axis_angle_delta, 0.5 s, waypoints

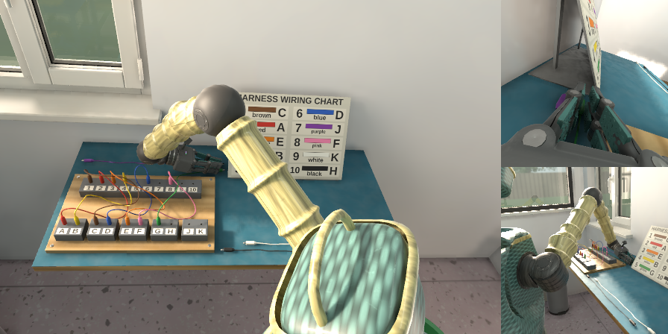R 683 -490 31, -68 -66 -33, -70 72 0, 10. Base. Camera 105 245 931, 37 -62 -69, -81 -58 10

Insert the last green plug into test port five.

position: -1.3 9.9 10.8; rotation: 0.86 -0.29 0.41 29.7; gripper: 0.0
base: 0.0 0.0 0.0
